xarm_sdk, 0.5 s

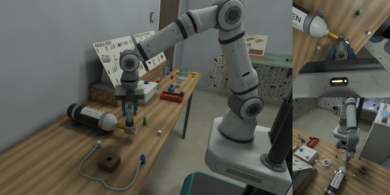R 504 267 137, 0 -1 -100, -84 -55 0, 35. Camera 192 828 532, 35 -82 -45, -91 -41 4
arm.set_servo_cartesian([503.8, 267.1, 136.9, 179.7, -0.3, -56.7])
arm.set_gripper_position(268)

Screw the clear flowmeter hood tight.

arm.set_servo_cartesian([503.8, 267.1, 136.8, 180.2, -0.2, -68.5])
arm.set_gripper_position(0)
